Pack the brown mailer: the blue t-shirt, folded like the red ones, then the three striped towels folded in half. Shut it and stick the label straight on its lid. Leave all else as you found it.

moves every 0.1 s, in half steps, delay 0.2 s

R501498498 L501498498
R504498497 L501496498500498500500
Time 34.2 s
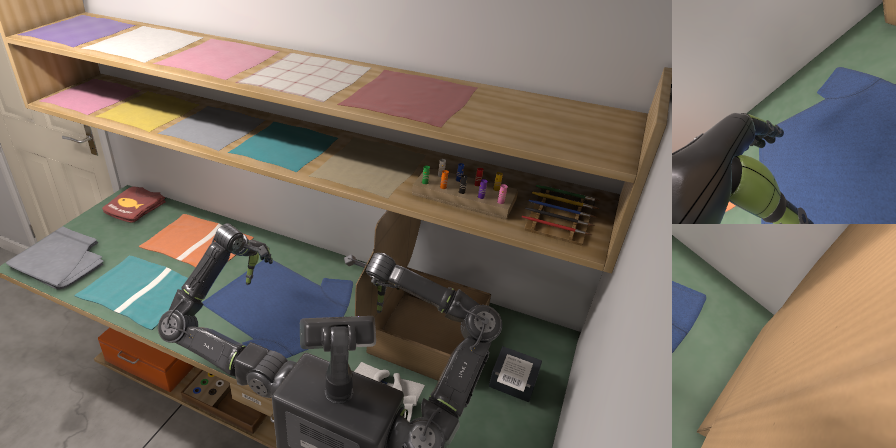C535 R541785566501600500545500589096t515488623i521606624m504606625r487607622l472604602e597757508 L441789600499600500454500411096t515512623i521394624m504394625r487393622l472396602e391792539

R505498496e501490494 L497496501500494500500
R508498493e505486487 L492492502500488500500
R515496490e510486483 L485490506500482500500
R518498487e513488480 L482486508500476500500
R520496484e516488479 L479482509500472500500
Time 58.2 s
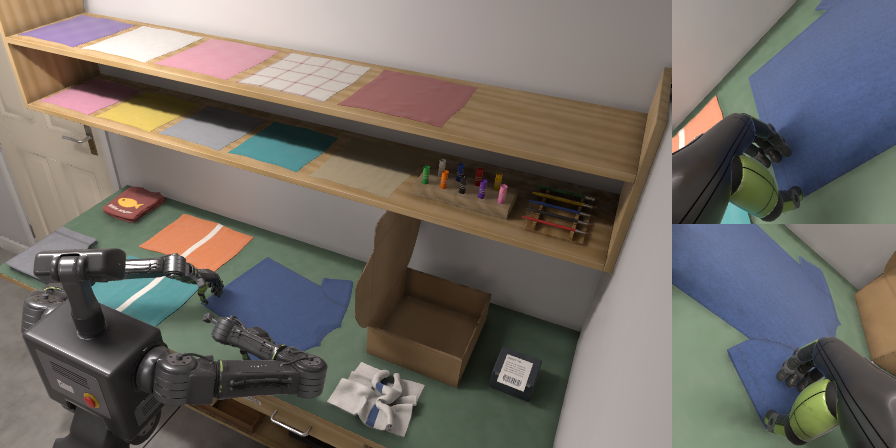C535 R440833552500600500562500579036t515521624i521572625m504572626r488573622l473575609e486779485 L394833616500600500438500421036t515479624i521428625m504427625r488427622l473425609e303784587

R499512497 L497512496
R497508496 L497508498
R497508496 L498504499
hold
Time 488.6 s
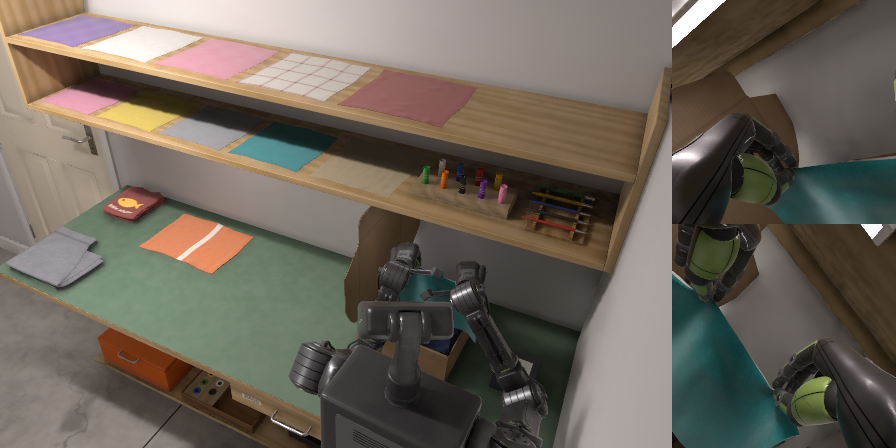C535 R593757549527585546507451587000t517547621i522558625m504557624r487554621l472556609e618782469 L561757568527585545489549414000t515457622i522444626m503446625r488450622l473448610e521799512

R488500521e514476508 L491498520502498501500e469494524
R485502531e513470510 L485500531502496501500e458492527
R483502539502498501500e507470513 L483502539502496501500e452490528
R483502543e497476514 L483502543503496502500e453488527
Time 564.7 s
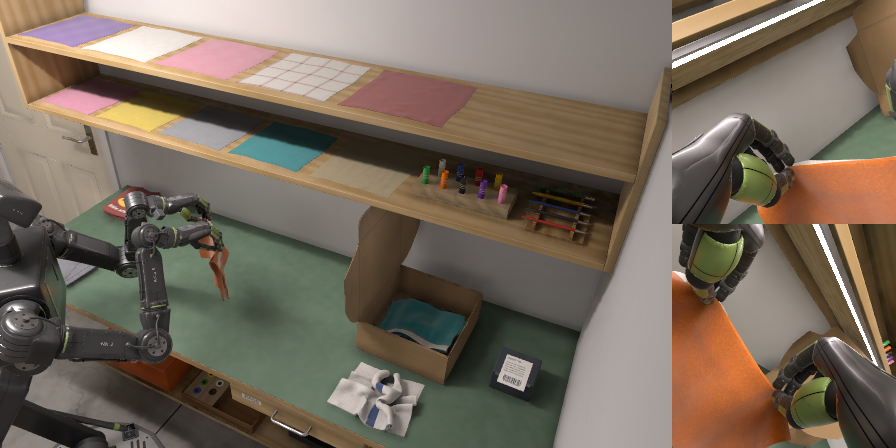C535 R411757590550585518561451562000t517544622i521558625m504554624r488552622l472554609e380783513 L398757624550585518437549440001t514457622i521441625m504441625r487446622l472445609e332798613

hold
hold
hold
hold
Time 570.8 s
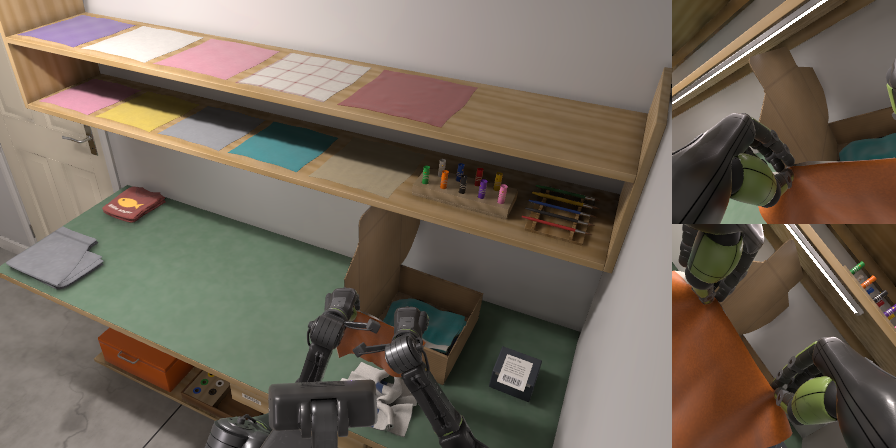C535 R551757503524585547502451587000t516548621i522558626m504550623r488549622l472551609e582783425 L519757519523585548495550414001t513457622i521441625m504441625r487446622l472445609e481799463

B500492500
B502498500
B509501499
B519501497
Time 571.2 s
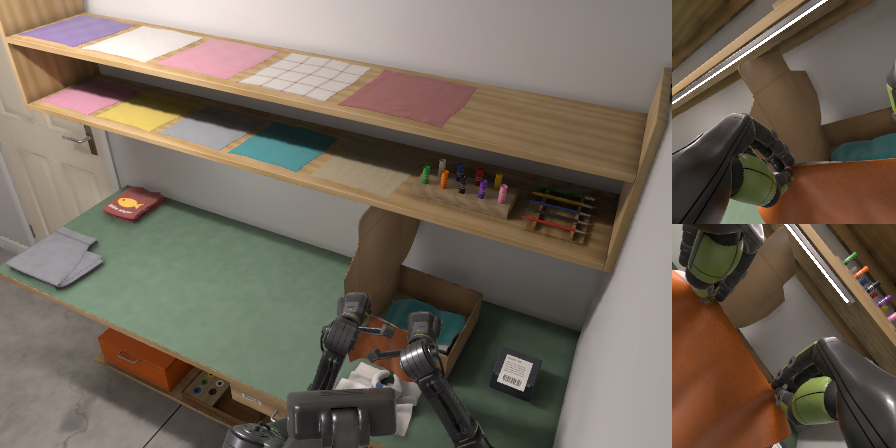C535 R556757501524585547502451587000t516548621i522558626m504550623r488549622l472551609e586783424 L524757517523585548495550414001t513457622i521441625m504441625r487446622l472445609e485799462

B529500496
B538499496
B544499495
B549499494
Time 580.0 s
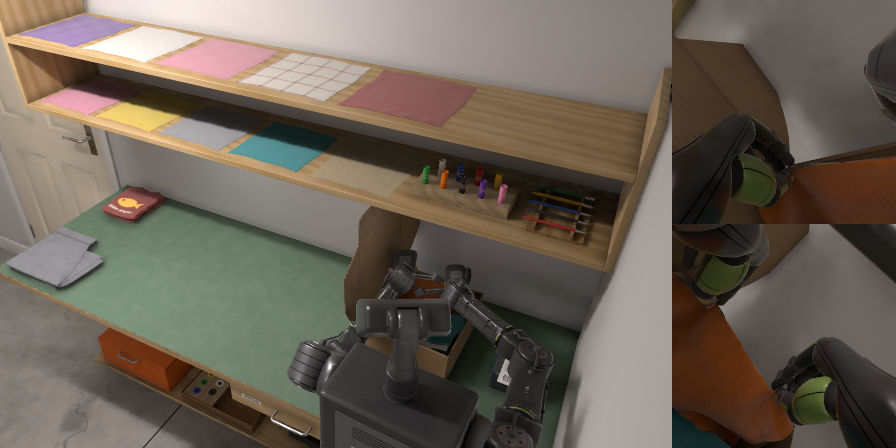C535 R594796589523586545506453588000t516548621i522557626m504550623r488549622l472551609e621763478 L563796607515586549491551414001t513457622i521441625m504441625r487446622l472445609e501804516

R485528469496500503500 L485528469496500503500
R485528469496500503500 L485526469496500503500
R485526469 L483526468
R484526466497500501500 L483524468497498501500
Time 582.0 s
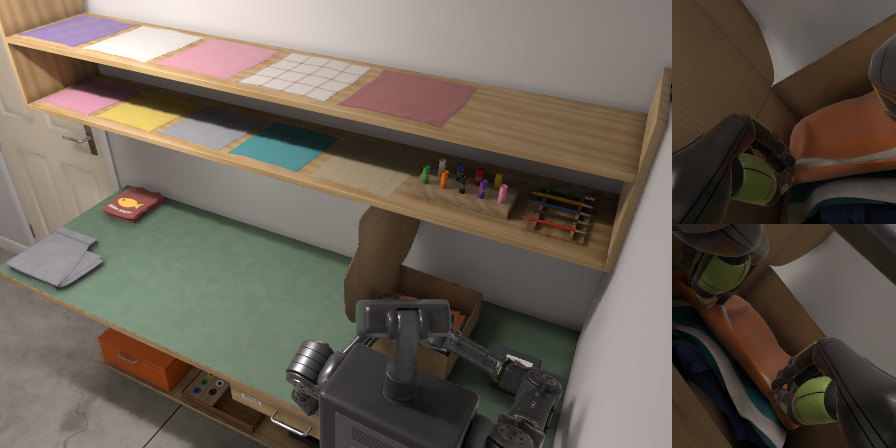C535 R579818562514595528510471595000t516548621i522557626m504550623r488549622l472551609e626777471 L548818579505594532488533406001t514458622i521442625m505441625r487448622l473446609e487816500

hold
R498498495497500501500e501492503 L498498495497500501500
R498498492494500503500 L498498492495500502500
R496498486490500506500 L495498488491498504500
R494500483487500507500 L495500484487498507500
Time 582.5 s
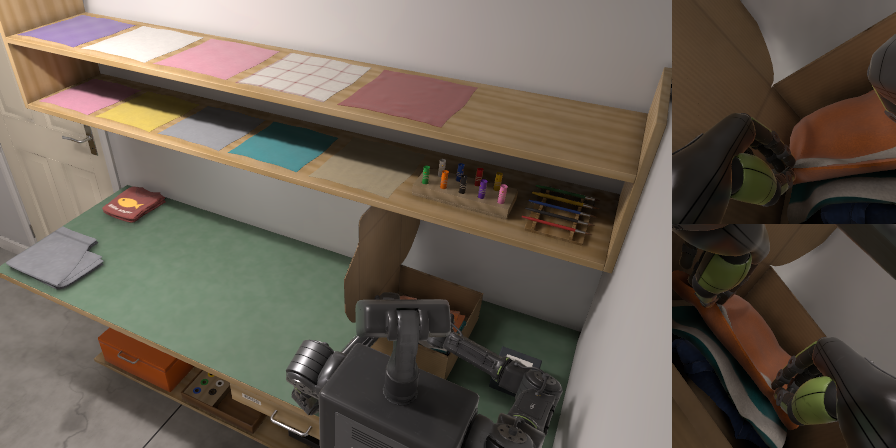C535 R579818562514596526510472596000t516548621i522557626m504550623r488549622l472551609e626775471 L548818579505595531488531406001t514458622i521442625m505441625r487448622l473446609e488816500

R493502480483500509500 L495502481483498509500
R492504482481500510500 L493506480481498510500t503485494
R494508485482500508500 L493510484481498510500
R495510488483500509500 L495514488483498509500i499511496
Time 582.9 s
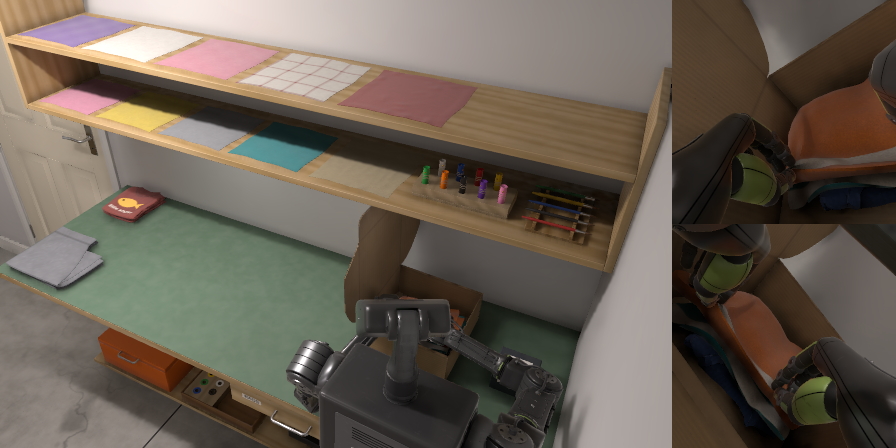C535 R577819558508598516512483598000t516548621i522557626m504550623r488549622l472551609e626775471 L546819576499598521489521403001t514458623i521443625m505441625r487448622l473446609e490815502

R497508489489500508500 L498510492489500508500
R499504493494500503500i498486495 L498506495494500503500t503486494m500506498
Rt501504498i498490496m500502501r499503500l500503500 L500502496t502491496i499507497m500504498r500498500l499497500
R499498497t500493502i499498498m500508502r500508500l499507500 Lt502501500i499501499m500500499r500494500l500494500
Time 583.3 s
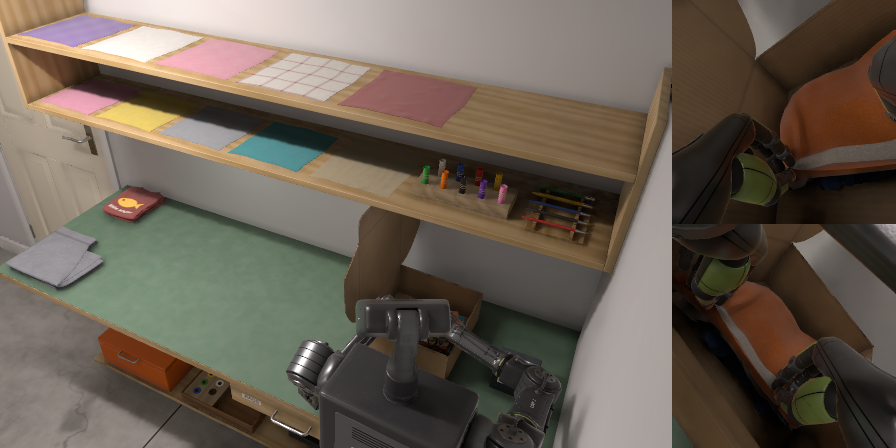C535 R576821556503600505512494599000t516548621i522557626m504550623r488549622l472551609e625775472 L545822573494599510489510401001t514458623i521443625m505442625r487448622l473446609e492814503

Rt500485503i499503499m500509502r500509500l500513500 Lt501508502i500496500m500497500r500492500l500493500
Rt499484503i500506500m500509502r501508500l500510500 Lt501510502i500496500r500492500l500493500
Rt500489502m500505501r500507500 Lt501509502l500495500
Ri500502500m500503500 Lt500504500
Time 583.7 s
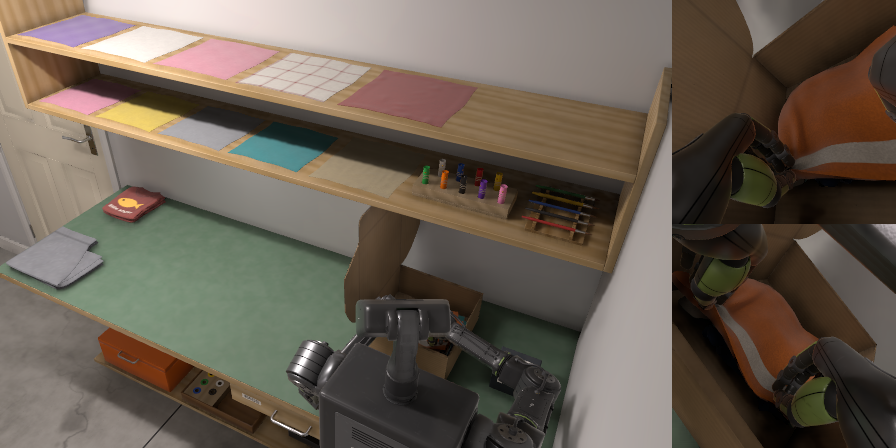C535 R576821556503600505512495599003t515540623i521558625m504557625r488556621l472560609e625775472 L545822573494599510489509401007t515463624i521441625m504440625r487441622l473440609e492814503

hold
Rt500496500i500504500m500505500r500505500l501505500 Lt500503500i500496500m500496500r500496500l500495500
hold
hold
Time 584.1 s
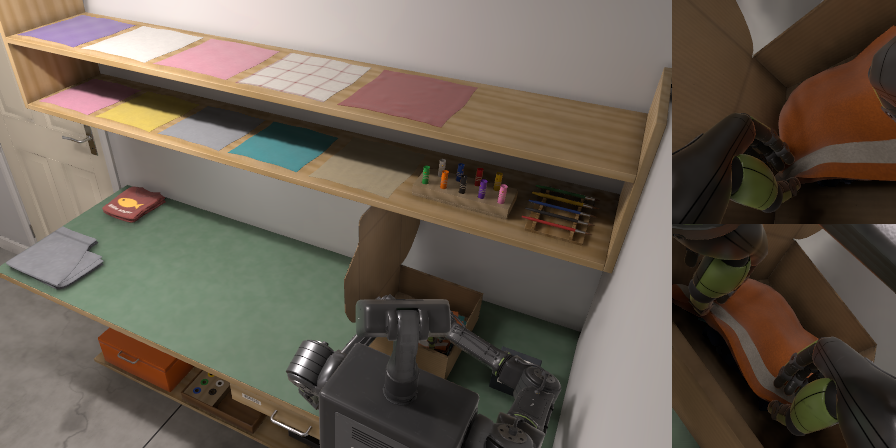C535 R576821556503600505512495599014t515532624i521561625m504561625r488562621l472563609e625775472 L545822573494599510489509401015t515469624i521439625m504439625r487438622l473436609e492814503

Rl500501500 Ll500499500
Rt500496500i500503500m500503500r500503500l500503500 Lt500504500i500497500m500496500r500497500l500497500
hold
Rt500497500 Lt500503500
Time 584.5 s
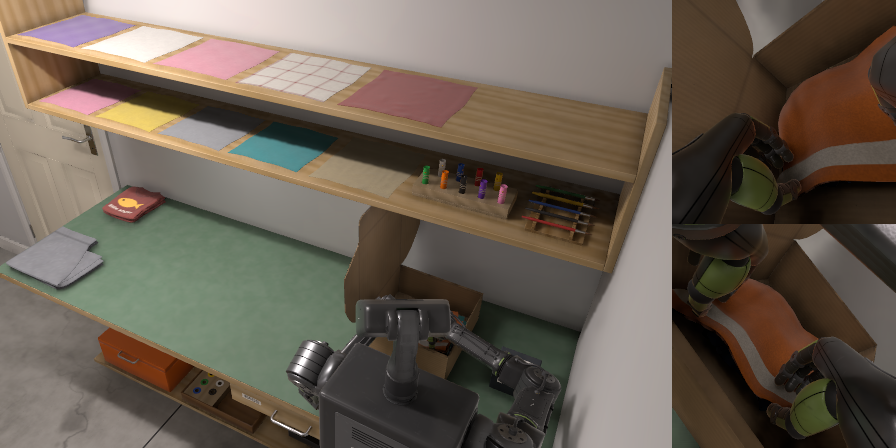C535 R576821556503600505512495599022t515529624i521565626m504566626r488566621l473568609e625775472 L545822573494599510489509401022t515471625i521435625m504435625r487434622l472432609e492814503

hold
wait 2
R502490497 L501490498i500499500
R503482499t500499500i500501500m500501500r500501500l500501500 L501480498t500501500r500499500l500499500
R506468501e506478506 L504466500
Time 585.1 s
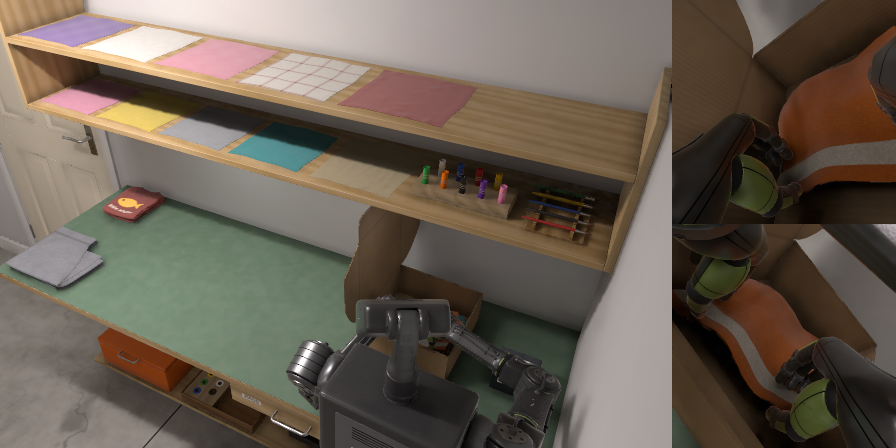C535 R576821556503600505512495599028t515525624i521568626m504568626r488569621l473571609e625775472 L545822573494599509489509401028t515475625i521432625m504431625r487431622l472429609e492814504

R507456504t500497500i500503500m500503500r500503500l500503500 L508454502t500503500i500497500m500497500r500497500l500497500
R511446509503500499500r500503500 L512444507502500497500
R514442512505500498500t500495500i500505500m500505500r500505500l500505500 L517440511502500492500t500505500i500495500m500495500r500495500l500495500
R520440518506500497500 L521440516501502489500
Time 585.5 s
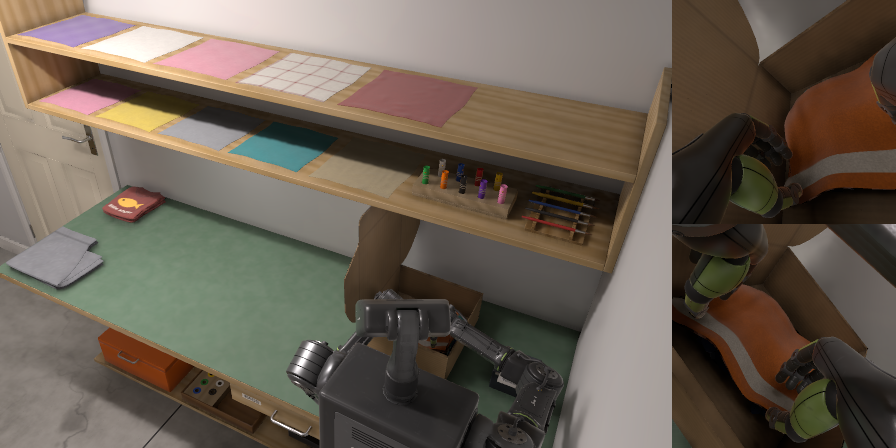C535 R577814557503600505512495599031t515524624i521570626m504570626r488570622l473573609e627770473 L546814574494599510489509401031t515476625i521430625m504430625r487429622l472427609e496811508

R522444522506500497500t500496500i500504500m500504500r500504500l500504500 L525442521502502488500t500504500i500496500m500496500r500496500l500496500
R523450524506500497500 L528448520503500490500
R521458523506500497500t500497500i500502500m500502500r500502500l500502500 L526456519502500492500t500502500i500498500m500498500r500498500l500498500
R518468517 L522470514501500494500e511480522
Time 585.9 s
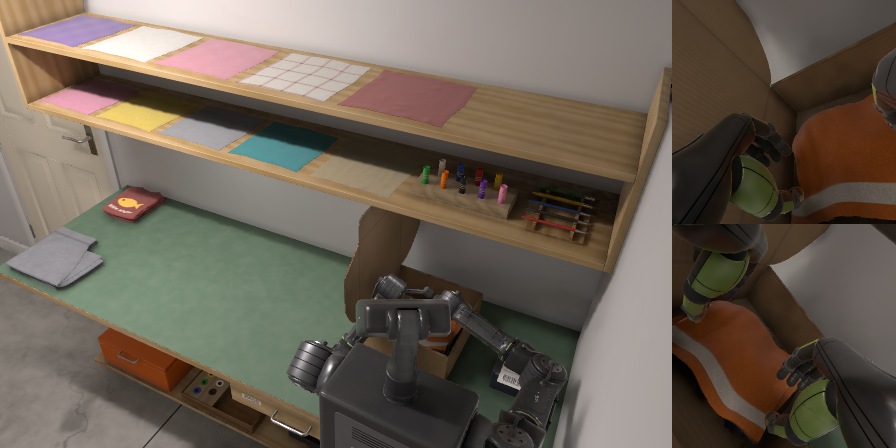C535 R581802561505599509512490599040t515519624i521575626m504575626r488575622l473577609e628764474 L551802579502599511489512401040t514481625i521425625m504425625r487425622l472423609e502806513

R511482509503500499500 L514482508503500495500e497484519
R503490502 L505490503
hold
R501498498
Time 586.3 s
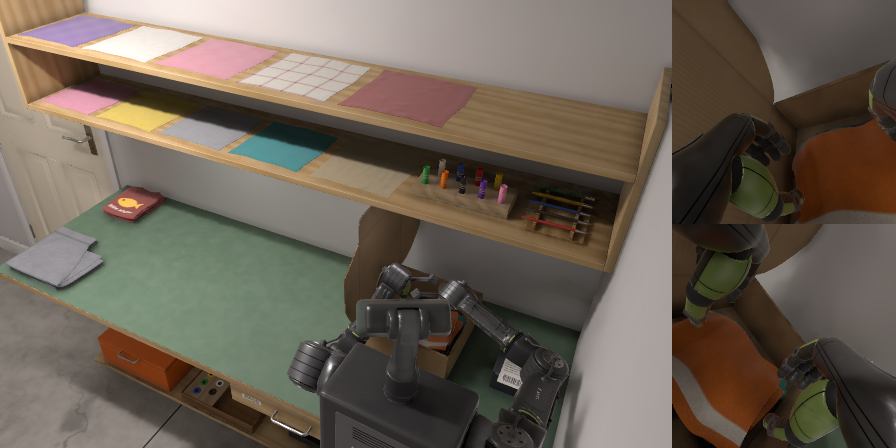C535 R584797565506599512512487598044t514517624i521576626m504576626r488577622l473579609e628762475 L555797582506599513490513401043t514482625i521424625m504424625r487423622l472421609e503803517

hold
Lt501501500
R499504497 L502504497
R497512498499500502500t501499500i500501500m500501500r500501500l500501500 L502512497497500501500t500502500i500499500m500499500r500499500l500499500
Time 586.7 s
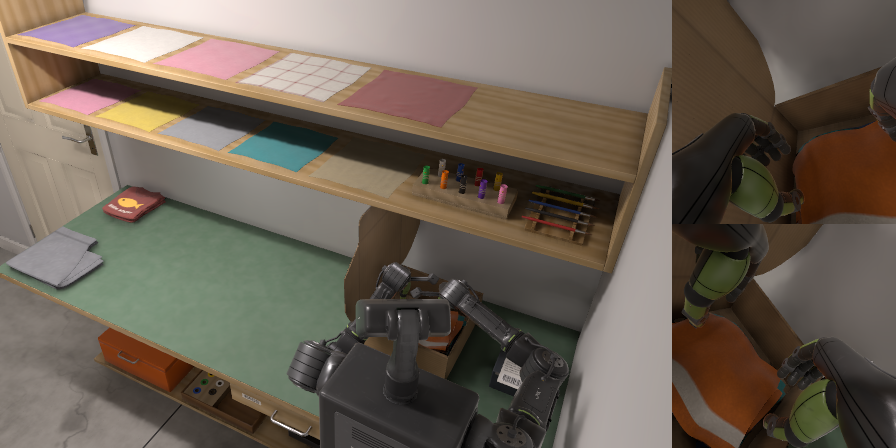C535 R584797565506599512512487598044t514517624i521576626m504576626r488577622l473579609e628762475 L555797582507599513490513401043t514482625i521424625m504424625r487423622l472421609e503803517

R497524498496498503500 L503524495496502503500t500501500
R496534500495498502500t500498500i500502500m500502500r500502500l500502500e492510502 L503536495495502504500t500502500i500498500m500498500r500498500l500498500
R496544500494500503500e489514503 L504546493494502503500
R495550502494500503500t500498500i500502500m500502500r500502500l500502500e485520503 L504550493494502503500t500502500i500498500m500498500r500498500l500497500
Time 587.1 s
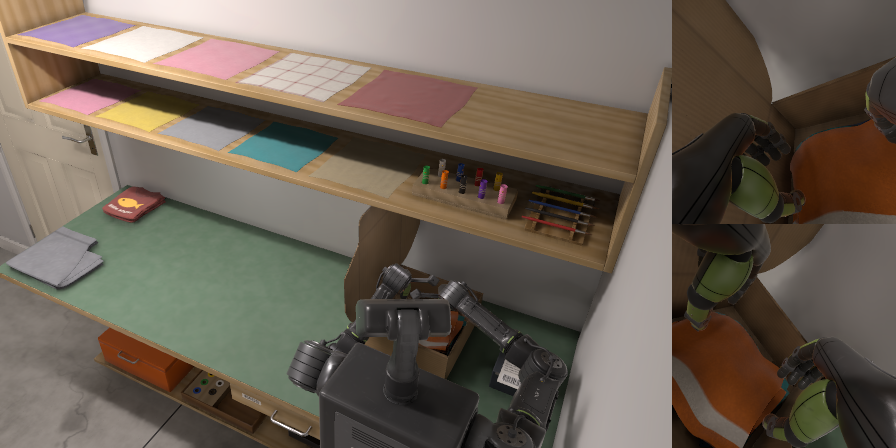C535 R584801566505599510511489599045t515516624i521577626m504577626r488577622l473579609e626764475 L555801582505599511489511401045t515483625i521423625m504423625r487423622l472421609e503805515

R496554500493498505500r500502500l500502500e486522501 L503554495493502505500l500498500
R497554498493498505500t500498500i500502500m500502500r500502500l500502500 L504554497493502505500t500502500i500498500m500498500r500498500l500498500
R499554497494500503500 L504554497494502503500
R498550499496500503500 L502554497496502503500
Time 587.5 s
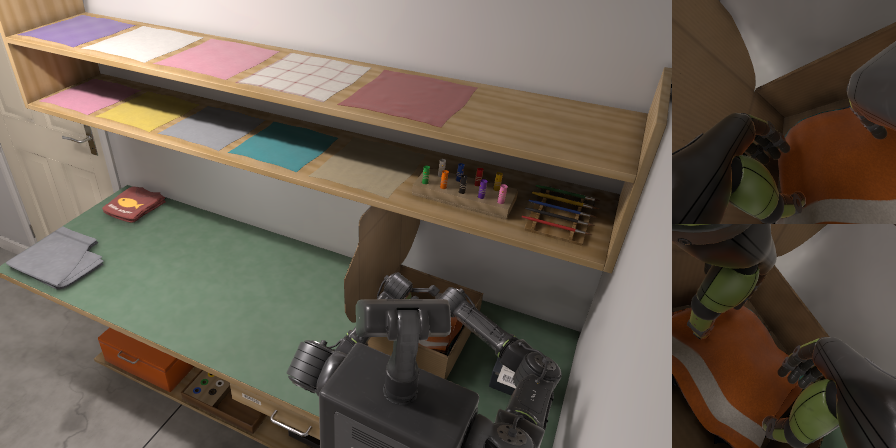C535 R582812566502600505511495599049t515515624i521579626m504579626r488580622l473582610e624768476 L556813581502600505487505401049t515485625i521421625m504421625r487421622l472418609e501807512

R501546498 L500548496496502503500
R502540497 L500540496
R500528496 L501526498
R499516497500500500500 L501518498
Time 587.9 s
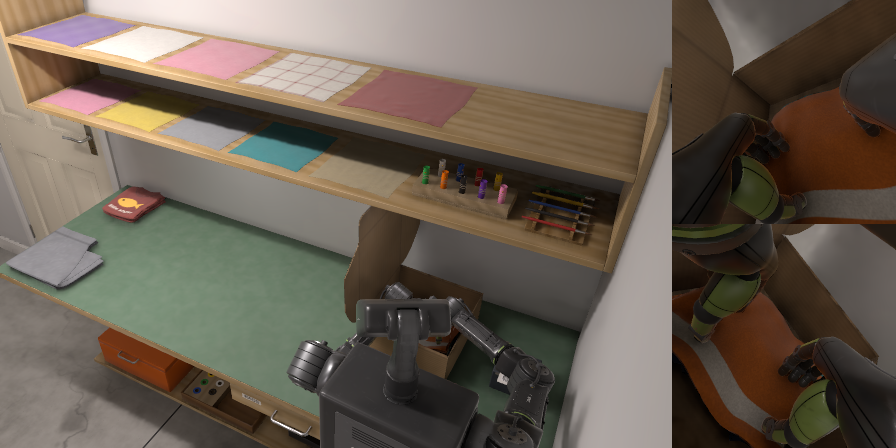C535 R582824566501600502511498599052t515513624i521580626m504580626r488580622l473583610e621774475 L556824581500600501486501401051t515486625i521420625m504420625r487420622l472417609e500810509

R499506497
hold
Ri499500500m501500499
hold
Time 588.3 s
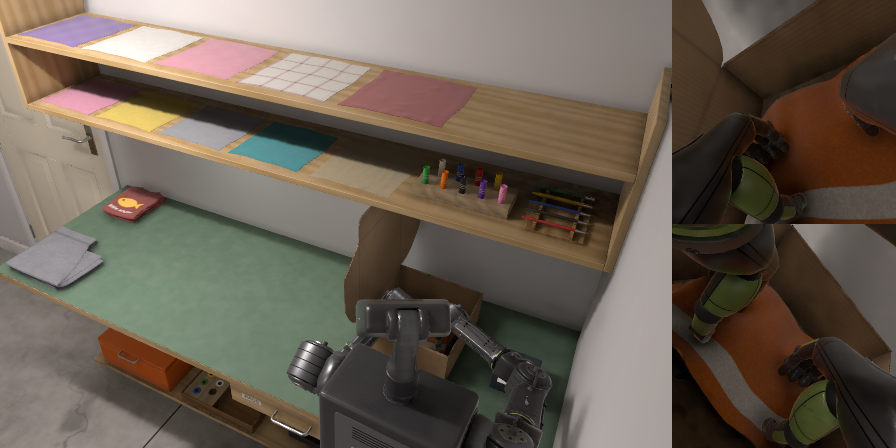C535 R582827566501600502511498599052t515513624i521580626m504580625r488580622l473583610e621775475 L556828581500600501486501401052t515487625i521420625m504420625r487420622l472417609e500810508

Rt500502500m500499500r500496500l500496500 Lt500498500m500501500r500504500l500505500
R500500496t501507500i500496500m500498500r500494500l500494500 L500498496t501493499i500503500m500502499r500506500l500506500
R501498494t501513499i500494499m500496500 L499498493t501487498i499506499m500504499
R500498491t501515498i500492499m500496499 L499498493t501485498i499508499m500504499
R500498491t501513498i500492499m500495500r500496500l500497500 L499498493t501487498i500507499m500505499r500503500l500503500
R500498491t500510498i500493499m500494499r500495500l500496500 L499498493t500491499i500506500m500505500r500504500l500504500
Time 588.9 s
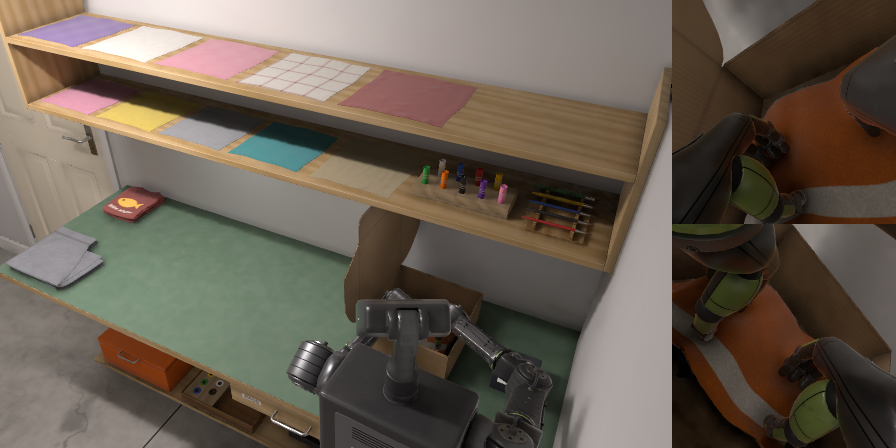C535 R582827566501600502511498599041t515521624i521577625m504578625r488575622l473577610e621775474 L556828580500600501486502401041t516479623i521424625m504422625r487425622l472423609e499811508

R499498493t500507499i500494500m500494500r500495500l500495500 L500498491503500499500t500493499i500506500m500505500r500505500l500505500
R499498493t500506499i500495500m500494500r500495500l500495500 L500498491t500495499i500505500m500504500r500505500l501504500
R500498491i500495500m500495500r500495500l500495500 L498496492t500495499i500505499m500505500r500505500l501505500
R500498491502500501500t500505499i500495499m500495499r500495500l500495500 L499496493t500495499i500504499m500504500r500504500l500504500
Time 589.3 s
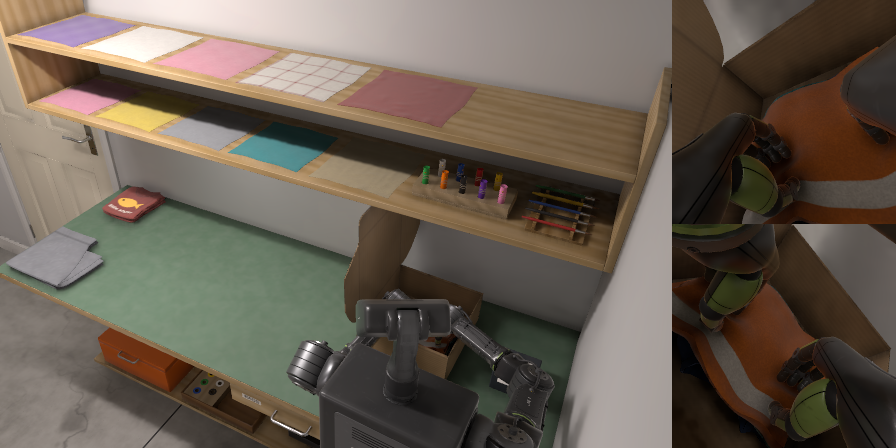C535 R582827565501600502511498599023t516533622i521569624m504572624r488571622l473572610e622775474 L556828579501600502486503401023t516467622i521431624m504428624r487430622l472427609e499812507

R500498491t500504499i500495499m500496499r500495500l500496500 L499498493i500504500m500504500r500503500l500504500
R500498491t500504499m500496499r500496500l500497500 L499498493t500497500i500503500m500503500r500503500l500503500
R499498493i500497500m500497500r500496500l500497500 L499496493t500497500i500503500m500503500r500503500l500503500
R499498493t500503500m500497500 L499496493t500497500i500503500m500503500r500503500l500503500
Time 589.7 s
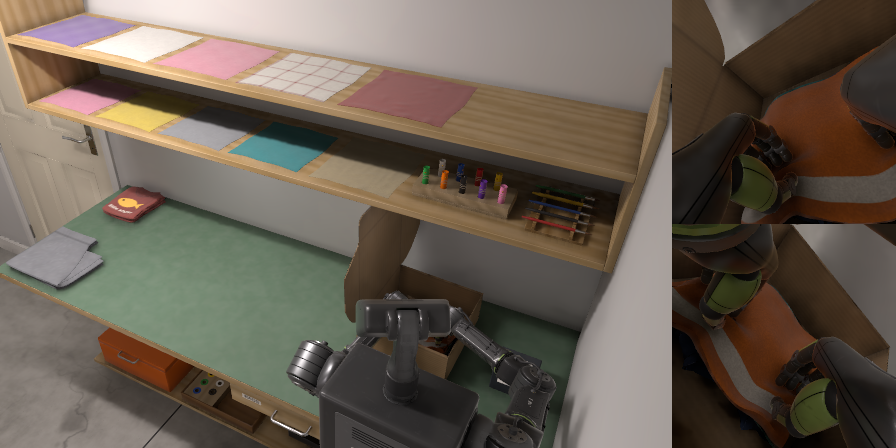C535 R582827563500600503511497599012t516538621i521563624m504567624r488565622l473567610e623776473 L556828578501600503486503401013t516463621i521436624m504433624r487434622l472432609e498812506

R499498493i500498500l500498500 L499498493t500497500i500504500m500503500r500503500l500503500
R501498494t500503500i500498500m500497500r500498500l500498500 L499498493t500497499m500503499r500503500l500503500
Ri500497500r500497500l500498500 Lt500496499i500504499m500503499r500503500l500503500
Rt500503499m500497500r500497500l500497500 Lt500498500m500503500r500503500l500503500
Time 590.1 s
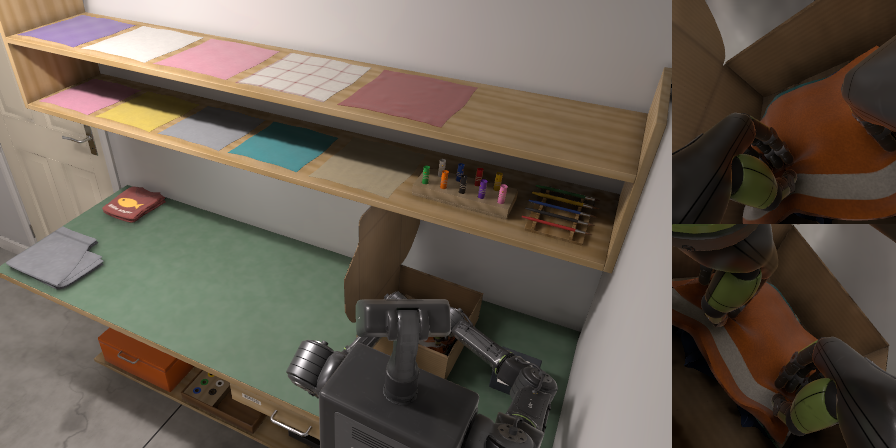C535 R582827563500600503511497599007t516541621i520560624m504564624r487563622l473564610e624776472 L555828577501600503486503401007t516460621i521439624m504436624r487438622l472436609e498812506

Rt500501500r500497500 L501498498t500501501i500501500m500501501
Rt499498501i500499500r500497499l500497500 Lt500503501
Rt499497501 Lr500502500l500502500
Rt499496502i500501501m500500501 Lt499503501
Rt499496502r500498500 Lt499504501i500499500
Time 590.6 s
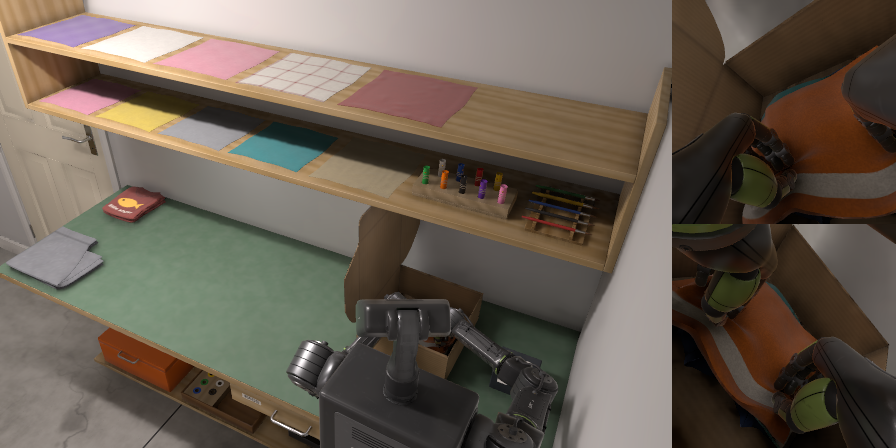C535 R582827562500600503511497599004t516540622i520558624m504561624r487559621l472560610e624776472 L555828577501600503486503401006t516461622i521441624m504439625r487442622l472440609e498812506

Rt499496502i500502501 Lt499504502i500498501
Rm500499500r500497500l500498500 Lt500504501
Ri501500500 Lt500503501
Lr500501500
Rt500499500
hold
Rt500498500
Ri500501500r500502500l500503500 Lt500502500r500498500l500498500
Rt500501500i499499500r500499500l500500499 Lt500499500i500501500r501500500l501500500
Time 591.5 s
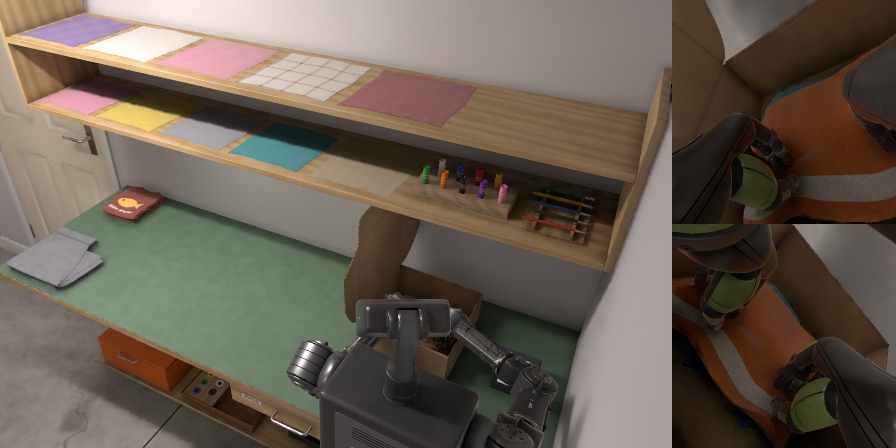C535 R582827562500600503511497599010t515535623i521560625m504560625r487557622l472559609e624776472 L556827577501600503486503401012t515466624i521439625m504439625r487443622l472440609e498812506

Rt501508498i499496499m500498500r500499500 Lt501493498i500504499m500501500
Rt501514496i499493498m500497499l500499500 Lt501486496i500507498m500503499r500501500l500501500
Rt501514495i500493497m500496498 Lt501486496i500507498m500504499
Ri500494498r500499500l500499500 Lt501489496i500506498l500501500
Rm500497499 Lm500503499r500501500
Li499507498l500502500
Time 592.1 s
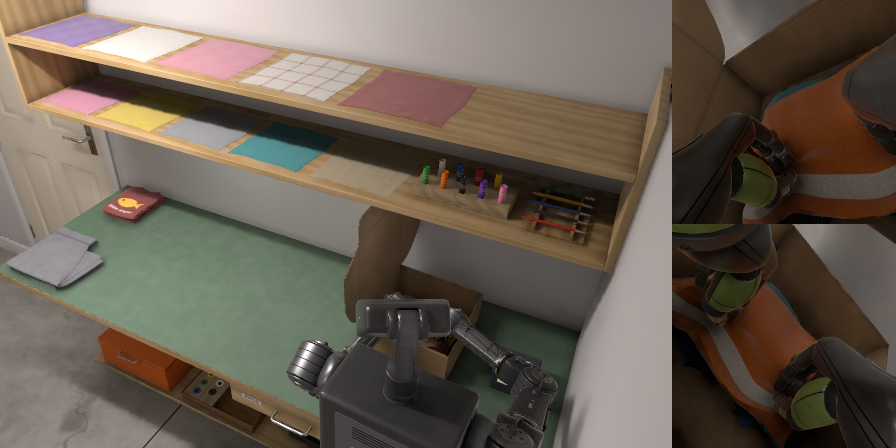C535 R582827562500600503511497599000t516543622i521557624m504559624r487556622l472558609e624776472 L555827577501600503486503401002t516458622i521442625m504441624r487444622l472441609e498812506

Rr500499500
Rt501508497m500496499 Lm500503499
Rr500498500l500499500 Lt501490496r500501500
hold
Rt501507498i500496499
Li500507497
R499496497 L499494497
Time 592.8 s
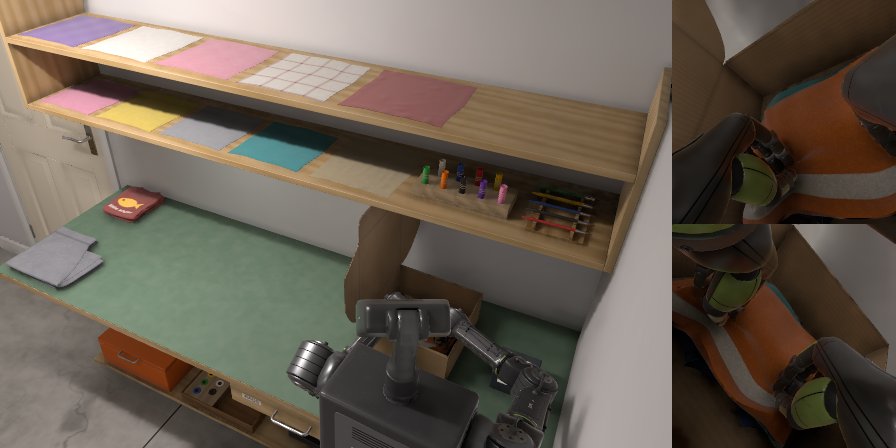C535 R582827562500600503511497599000t516546621i521554624m504559625r487554622l472556609e624776472 L555827577501600503486503401002t516458622i520442625m504442624r487445622l472443609e498812506

R499492497t501508497i499494498m501495498r500498499l500499500 L499492497
R499488497 L501488498
R502484497 L501484498
R502480497 L501480498i500508498
R501478498l500499500 L501478498
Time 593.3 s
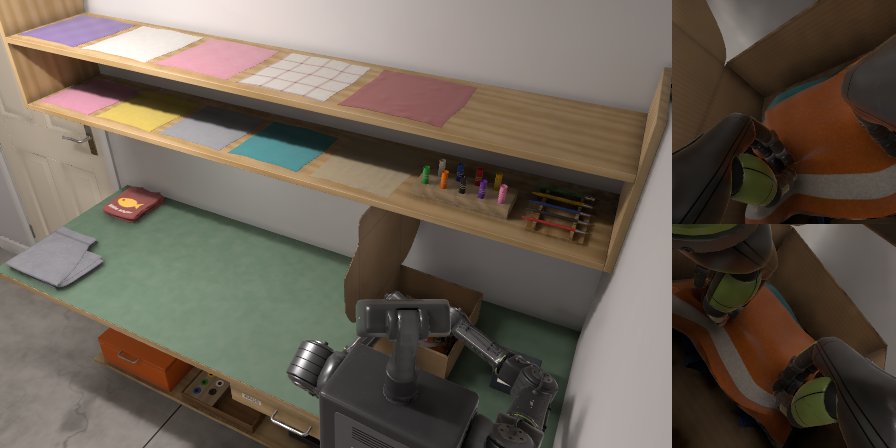C535 R582825562500600503511497599000t516546621i521554624m504559625r487553621l472555609e624775473 L555826577501600503486503401001t516458622i521442624m504442624r487445622l472443609e499812507

R501480498 L502480497
R501486498 L500486496m500503499l500501500
R501492498 L499492497
Lt501489496
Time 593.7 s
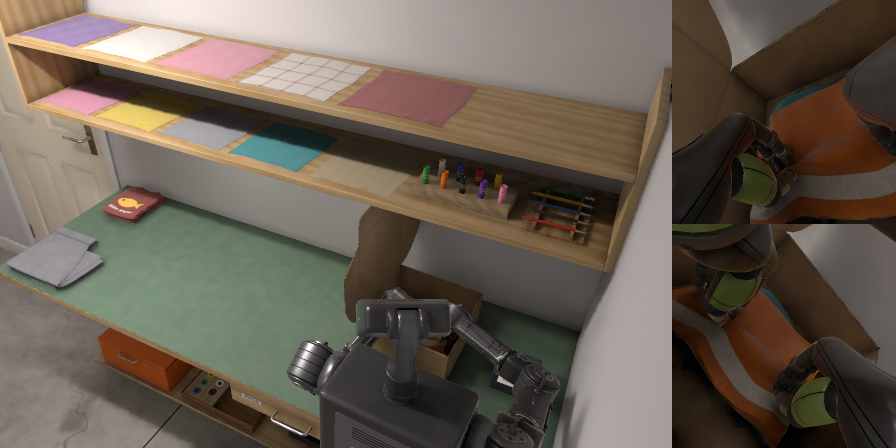C535 R582822562500600503511497599000t516546621i521555624m504558625r487553621l472554609e625774473 L556822577501600503486503401001t516458622i521442625m504442624r487445622l472443609e499811508

R499496497 Lr500501500
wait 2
Lm500503499
hold
R500498496 L500496496
R499500493e504494500 L499498493
R498500487 L500500488
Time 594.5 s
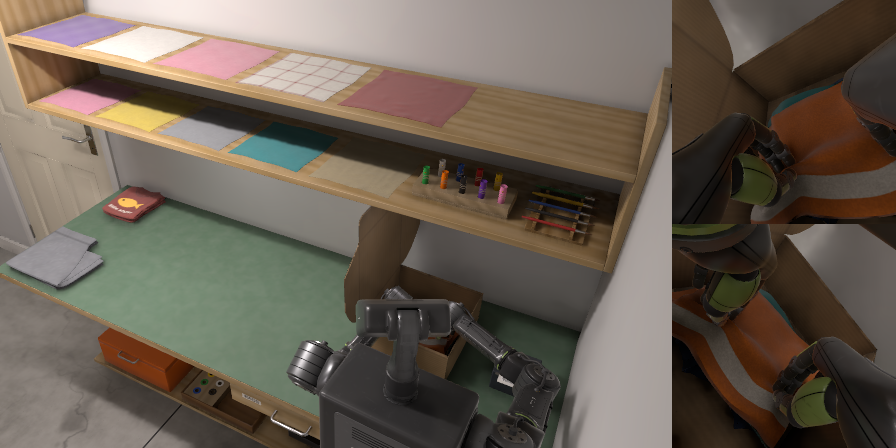C535 R582821562500600503511497599000t516546621i521555624m504558625r487553621l472554609e625774473 L555822577501600503486503401001t516458622i521442625m504442624r487446622l472444609e499811508

R496500482 L499500486
R494500478 L501500482
R497502477 L499500481502500501500
R497502477503500499500 L499500481
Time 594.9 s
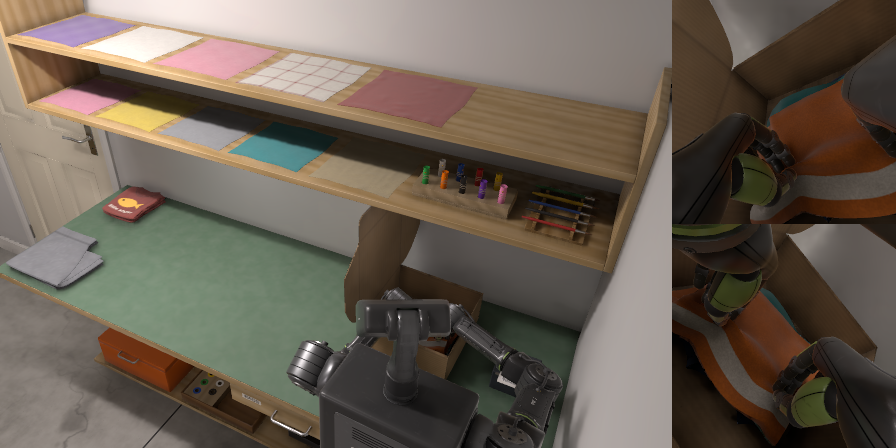C535 R581822560500600503511497599000t516546621i521555624m504558625r487553621l472554609e627774472 L555822575501600503486503401001t516458622i521442625m504442624r487446622l472444609e499812506

R496502479 L499502486
R496500486 L500500488
R499498493 L499498493
R500498496 L500498496
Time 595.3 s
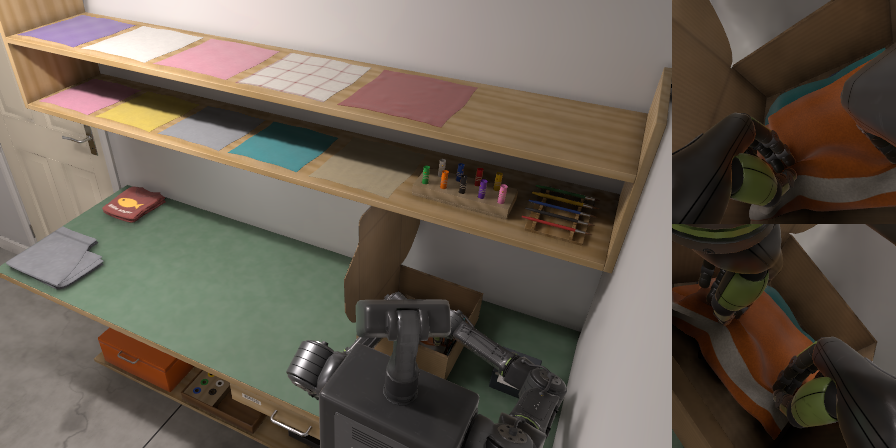C535 R580822556500600504511496599000t516546621i521555625m504558625r487553621l472554609e628775470 L555823572500600503486503401001t516458622i521442625m504442624r487446622l472444609e498813505

R500498496
hold
hold
R501504498497500501500 L501504498
R501512498 L501510498497500501500
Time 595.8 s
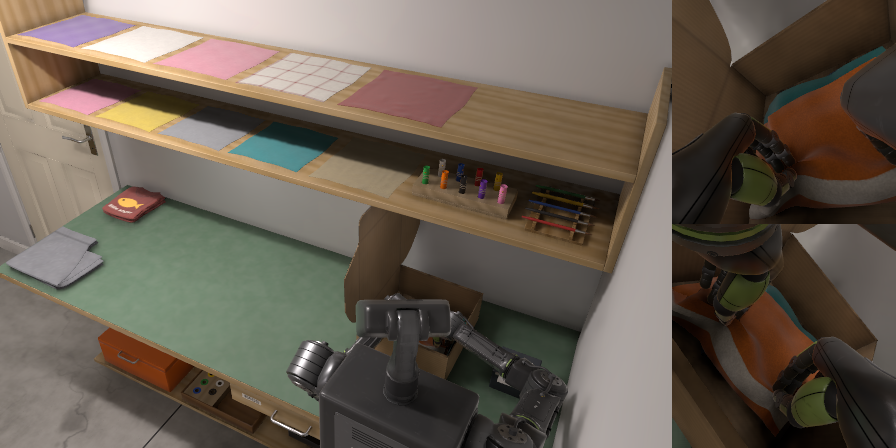C535 R580822555500600504511496599000t516546621i521555625m504558625r487553621l472554609e629775470 L555823571500600503486503401001t516458622i521442625m504442624r487446622l472444609e498813504

R499514497496500500500 L499514497496500500500
R501512498496500500500m500495498 L499512497496500500500
R497508498493500501500t500503499i500497499m500497499r500502500l500503501 L499508497493500501500t500494498i499505498m500501499r500498500l500498500
R493506496492500502500t500492502i500503500m500502500r500507500l499508501 L498506495492500502500t500505501i500498500m500497501r500492500l500493500e500492509
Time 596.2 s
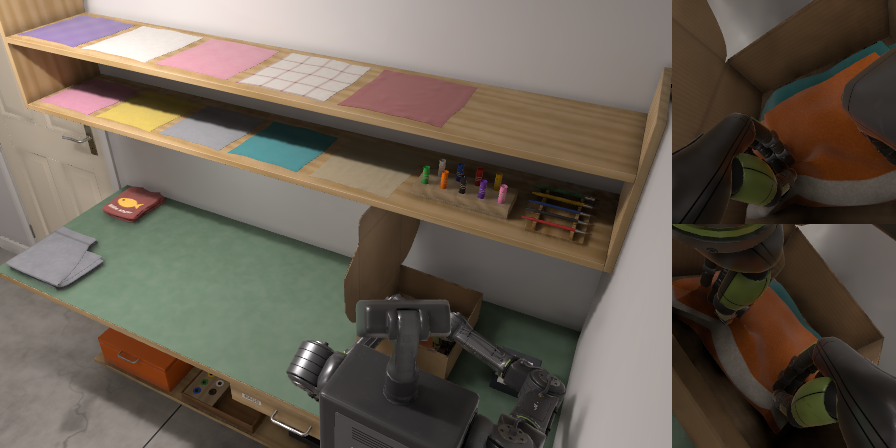C535 R580825555500600501511499599000t516546621i521555625m504558625r487553621l472554609e627776470 L555826571500600501486501401001t516458622i521442625m504442624r487446622l472444609e498814504

R494502494492500502500t499483503i500511501m500508500r500514500l500510500 L498502492490500501500t499513502i500492500m500492501r500493499l500488500
R498500492490500501500t499485503i500508501m500505500r500509500 L498500492491500500500t499513502i500493500m500494501r500492500l500491500e495492513
R498500492493500501500t499484501i500512500m500510500r501510500l501511500 L498500492493500501500t499515501i500488500m500491500r500491500l501491500
R497500494496500500500t500494500i500504500m500504500r500504500l500506500 L497500494495500502500t500507500i500495500m500496500l500495500
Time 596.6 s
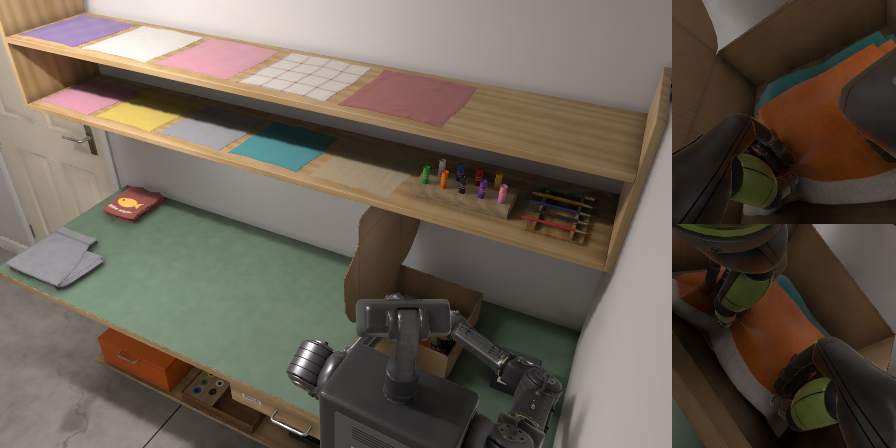C535 R579827554499600494511507599015t515533624i521563625m504564625r487563621l472563609e625775472 L555827570500600494486494401017t515468624i521437625m504436625r487439621l472434609e497812506

R497498494496500500500t500491500i500509500m500509500r500510500l500510500 L497500494t500509500i500490500m500492500r500490500l500492500
R497498494 L497498494497500501500t500505500i500492500
R498498495497500501500 L498498495
R500496496m500503500l500502500 Li500496500
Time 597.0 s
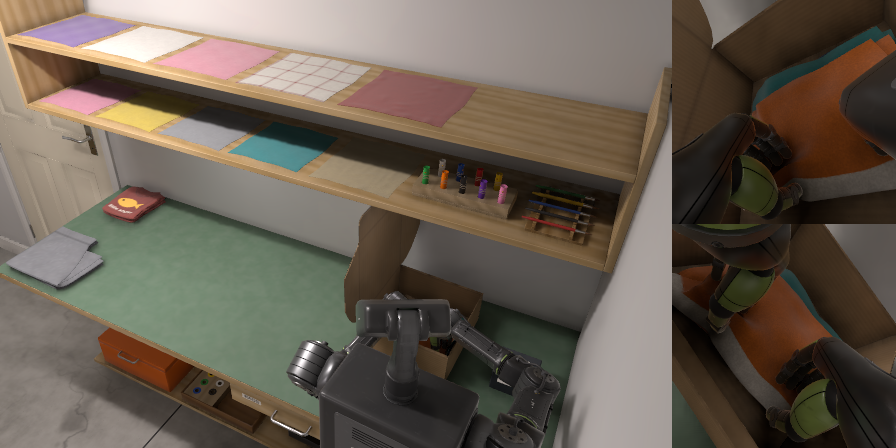C535 R578827553499600490511510599033t515523624i521571625m504572625r487572621l472574609e625775472 L554828569499600491486491401036t515478624i521427625m504428625r487428622l472426609e497812506

R500490500502500501500 L501492498i500498501m500499500
R501484503t500499500i500501500r500501501l500501500 L498482499t500501500m500498500r500499500l500499500
R502470505504500500500 L499466502504500500500
R502456508506500501500t500498500i500502500r500501500l500501500 L500454504506500501500t501501500i500501500r500499500l500499500
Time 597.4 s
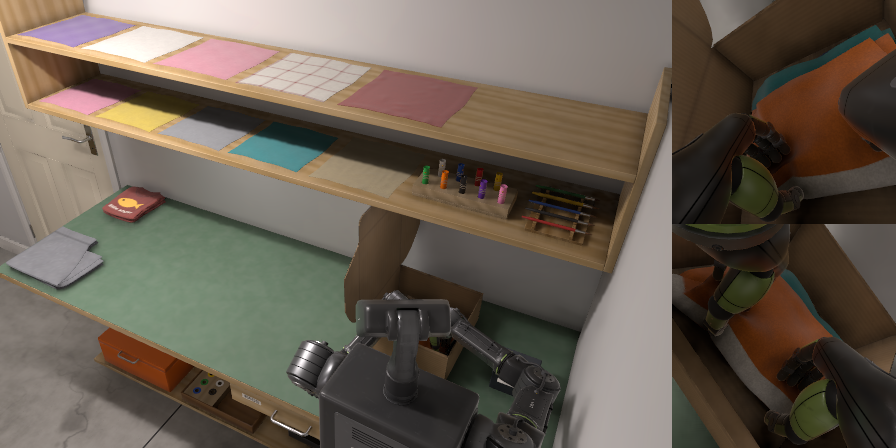C535 R578826553499600490511510599038t515521625i521573625m504574625r487574621l472576609e625775472 L554826569499600490486490401040t514479624i521423626m504426625r487426622l472424609e498812507

R503446511509500500500l500501500 L498444508508500502500i500503500l500499500
R506442515509500500500m500501500r500501500l500502500 L499440511509500500500t500502500i500502500r500499500l500499500
R508440518511500497500l500501500e505470507 L500438516511498497500l500499500
R512442520513502493500t501499500i500501500r500501500l500501500e504468509 L502440522513496493500m500499500r500499500l500498500
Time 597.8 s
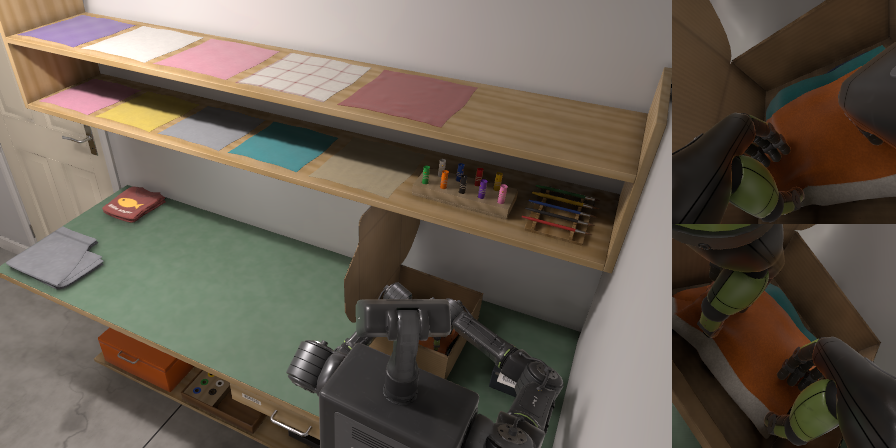C535 R579815557498600496511504599040t514519625i521575625m504575625r487575621l472577609e626771473 L553815571498600496486496401040t515480624i521425626m504425625r487425622l472423609e499809511

R511444525516502493500e502472508 L503442527516496493500r500499500
R511448525515500494500t500499500m500501500r500501500l500501500 L506446531516498493500t500501500i500499500m500499500r500499500
R513450526513500493500t500499500 L509450530513498493500r500499500
R514458524510502494500 L508460527510498494500
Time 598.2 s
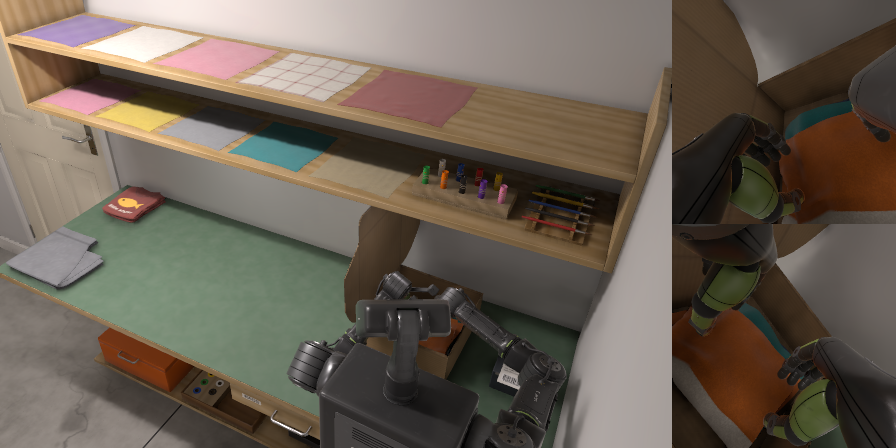C535 R581803562503600506511494599042t515518625i521576625m504575625r487576622l472578609e627764475 L554803577503600506488507401042t515482624i521425626m504424625r487424622l472422609e501805515

R509472517508502498500 L505472519507498495500
R507482508505500498500 L502482513505498498500
hold
hold
